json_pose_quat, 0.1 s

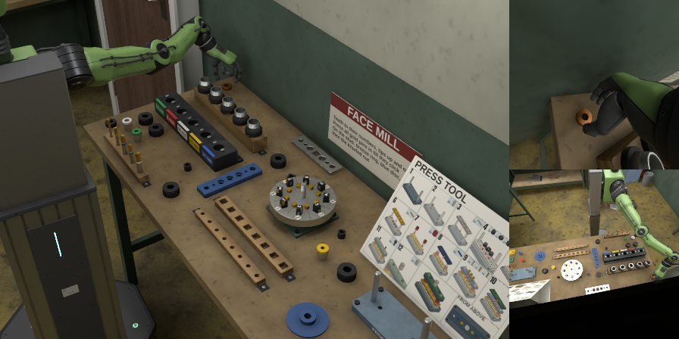R 351 -761 847, 0 0 -100, -61 -79 0, 52, tips 15 13 124, 24 81 125, 6 80 125, -10 40 66. Base. Camera -1534 107 2063, 70 -36 -62, -47 -89 -1
{"arm": {"position": [0.351, -0.761, 0.847], "rotation": [0.000, -0.947, 0.321, 0.002], "gripper": 0.052, "thumb": [0.015, 0.013, 0.124], "index": [0.024, 0.081, 0.125], "middle": [0.006, 0.080, 0.125], "ring": [-0.010, 0.040, 0.066]}, "base": [0.000, 0.000, 0.000]}

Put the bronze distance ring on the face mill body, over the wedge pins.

{"arm": {"position": [0.353, -0.761, 0.834], "rotation": [0.000, -0.951, 0.309, 0.002], "index": [0.023, 0.081, 0.125], "ring": [-0.010, 0.040, 0.067]}}
